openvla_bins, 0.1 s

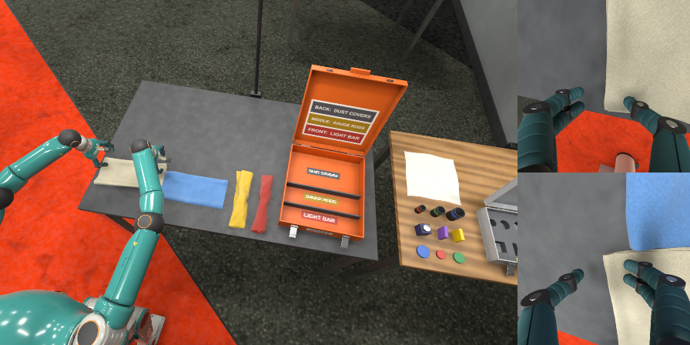R -453 -51 1230, -4 18 98, -20 96 -18, 56, tips 0 -37 145, 12 36 146, -12 36 147. L -701 -75 1232, 5 23 97, -15 96 -22, 56, tips 0 37 145, 12 -36 147, -12 -36 146. Base. Camera 1124, 5 -46 -89

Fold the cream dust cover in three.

128 126 129 131 129 127 115 128 128 128 128 128 128 128 128 128 128 126 129 130 128 128 114 128 128 128 128 128 128 128 128 128 128 128 128
